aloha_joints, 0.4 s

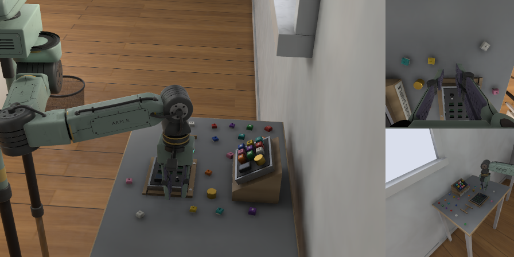R joints 91 95 -81 100 97 -98 -72, 612 -330 853, 0 1 -100, -99 14 0, 26. Torso joints 592. Base. Camera 603 -1417 1694, 4 85 -52, 100 -3 2
[1.590, 1.652, -1.415, 1.750, 1.686, -1.705, -1.255, 0.22, 0.592, 0.000, 0.000, 0.000]

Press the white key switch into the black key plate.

[1.652, 1.665, -1.413, 1.785, 1.702, -1.700, -1.193, 0.22, 0.591, 0.000, 0.000, 0.000]
